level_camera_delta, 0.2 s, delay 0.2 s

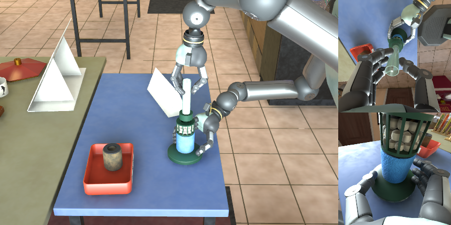R 64 784 1069, -64 30 -71, -77 -19 61, 81, tips 0 -50 145, 23 49 147, 0 49 147, -23 49 147. L 57 562 1060, -8 100 2, 96 8 -27, 21, tips 0 18 144, 23 -11 145, 0 -21 147, -23 -10 145. Base. Camera 822, 0 52 85, 100 0 0

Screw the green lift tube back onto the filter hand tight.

R502509500501500499503t500497499i500500500m500500500r500497501 L498503500498602500498t500499500i500500500m500501500r500499500 B500500500
